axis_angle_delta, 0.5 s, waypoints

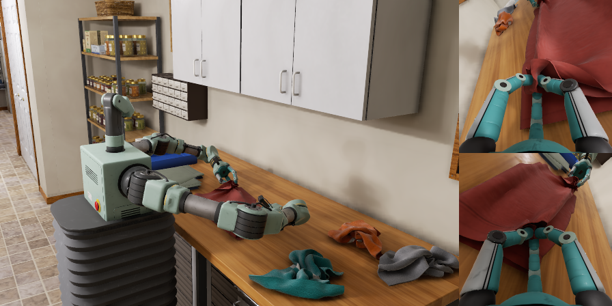R 512 -223 47, 0 90 -43, 100 4 7, 3, tips 0 -12 143, 7 2 143, -8 2 144. L 630 140 51, 0 -91 -40, -100 3 -8, 5, tips 0 8 145, 8 -6 145, -13 -4 144. Base. Camera -447 -1469 765, 53 80 -28, 84 -55 1

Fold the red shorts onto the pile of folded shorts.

right position: 0.2 -0.1 0.0; rotation: -0.18 -0.87 0.46 2.2; gripper: 2.0; thumb: 0.0 2.0 -1.3; index: -2.7 -1.4 -2.3; middle: 2.9 -1.4 -2.5
left position: 0.3 0.1 -0.1; rotation: 0.08 -0.90 -0.44 2.1; gripper: 2.4; thumb: 0.0 -2.4 -1.7; index: -3.1 1.9 -2.7; middle: 3.0 1.4 -2.3
base: 0.0 0.0 0.0
